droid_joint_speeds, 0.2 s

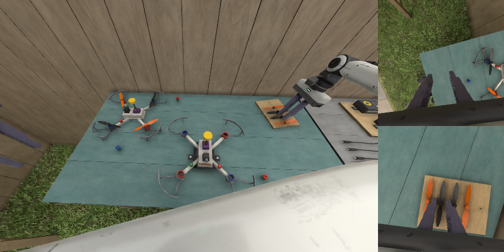R joints 72 69 -82 50 105 -83 -108, 447 -582 32, 2 24 -97, 100 -7 1, 24. L joints 81 77 -65 114 95 -106 105, 380 380 199, 0 0 -100, 92 -38 0, 45. Torso joints 354. Base. Camera 142 -17 514, 58 -14 -80, -23 -97 0

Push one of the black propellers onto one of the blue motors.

[0.00, -0.01, 0.00, -0.02, 0.00, -0.01, 0.00, 1.00, 0.00, 0.00, 0.00, 0.00, 0.00, 0.00, 0.00, 0.65, 0.000, 0.000, 0.000, 0.00]
